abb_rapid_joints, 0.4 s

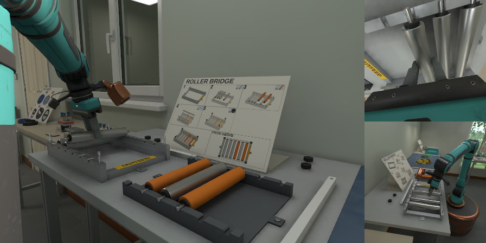R joints -38 4 99 -13 70 61, 609 368 80, 23 -8 -97, 33 94 0, 31. Camera 14 -207 248, 91 39 -16, 39 -92 -1
MoveAbsJ [-37.8,3.5,99.4,-12.6,69.6,60.8], vmax, fine, tool0;
g_MoveTo 31.3;

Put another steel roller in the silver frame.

MoveAbsJ [-37.5,4.0,100.5,-12.8,68.0,60.9], vmax, fine, tool0;
g_MoveTo 0.3;
